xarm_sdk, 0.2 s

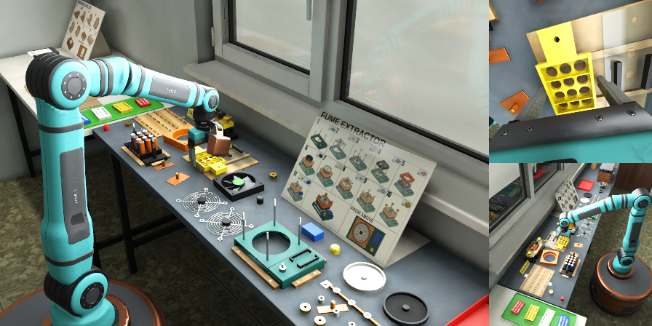R 544 329 27, 0 0 -100, 96 28 0, 97. Base. Camera 180 -1197 894, 27 83 -49, 95 -32 -2
arm.set_servo_cartesian([543.9, 328.8, 27.3, 180.0, -0.1, 106.3])
arm.set_gripper_position(746)
base.move(0.0, 0.0, 0.0)

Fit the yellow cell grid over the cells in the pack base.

arm.set_servo_cartesian([543.8, 329.0, 27.1, 180.0, 0.0, 106.3])
arm.set_gripper_position(437)
base.move(-0.1, 0.1, 0.0)
